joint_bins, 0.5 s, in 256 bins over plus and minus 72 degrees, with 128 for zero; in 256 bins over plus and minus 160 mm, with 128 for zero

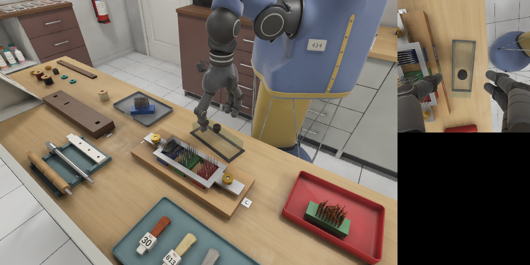R joints -8 132 6 135 -56 26 15, 497 -448 103, 0 1 -100, -68 73 0, 94, tips 0 -59 177, 15 58 178, -15 58 178. Torso joints 497. Base. Camera 1036 -486 512, -75 -3 -66, -3 100 -1

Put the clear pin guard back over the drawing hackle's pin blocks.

118 124 126 129 131 116 128 159 128 128 128 128 128 128 128 128 128 128 128 128 128
